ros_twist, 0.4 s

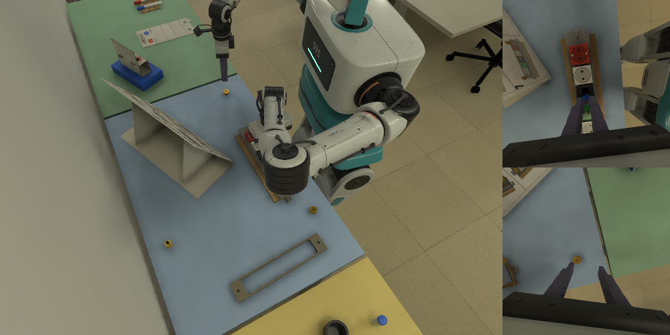R 346 -358 91, 0 0 -100, -19 -98 0, 59. L 282 63 83, 1 0 -100, -97 -22 -1, 17. Base. Camera 490 630 947, -14 -51 -85, -97 25 1

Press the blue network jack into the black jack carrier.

right_twist: {linear: {x: 0.000, y: 0.000, z: 0.000}, angular: {x: 0.00, y: 0.00, z: 0.00}}
right_gripper: {position: 0.059}
left_twist: {linear: {x: 0.000, y: 0.000, z: -0.025}, angular: {x: -0.01, y: 0.00, z: 0.00}}
left_gripper: {position: 0.000}
cmd_vel: {linear: {x: 0.000, y: 0.000}, angular: {z: 0.000}}
